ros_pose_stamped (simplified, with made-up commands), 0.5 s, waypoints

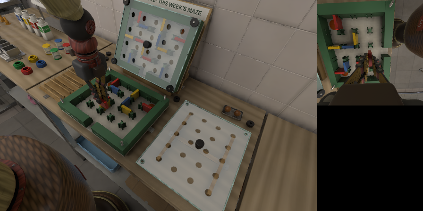R 407 149 984, -1 0 -100, -99 -13 1, 12. Base. Camera 220 -294 1453, 51 41 -76, 67 -74 5
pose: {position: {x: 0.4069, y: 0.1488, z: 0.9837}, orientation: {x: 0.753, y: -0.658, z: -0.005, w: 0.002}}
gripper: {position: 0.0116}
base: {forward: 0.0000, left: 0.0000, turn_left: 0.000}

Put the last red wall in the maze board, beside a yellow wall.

pose: {position: {x: 0.4040, y: 0.1444, z: 0.9758}, orientation: {x: 0.753, y: -0.658, z: -0.003, w: 0.006}}
gripper: {position: 0.0084}
base: {forward: 0.0000, left: -0.0001, turn_left: 0.000}
